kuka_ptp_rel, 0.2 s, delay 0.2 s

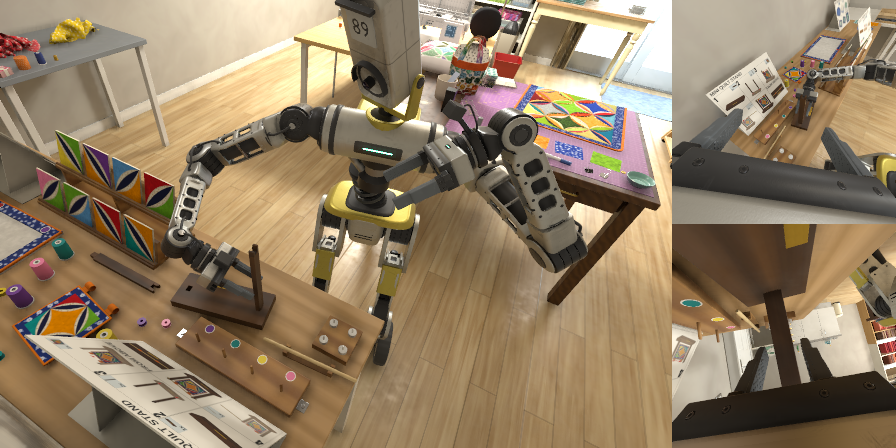R joints 18 61 -29 94 -56 72 93, 391 -227 911, 0 88 -47, -100 0 1, 46. L joints 79 38 -28 123 -83 85 0, 362 58 1277, 33 -78 -53, -94 -23 -25, 110. Torso joints 436. Base. Camera 888 47 1659, -72 -12 -69, -24 97 8

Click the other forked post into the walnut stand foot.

R: PTP_REL {A1 0.08, A2 2.17, A3 1.27, A4 -1.21, A5 1.87, A6 2.29, A7 -1.09}
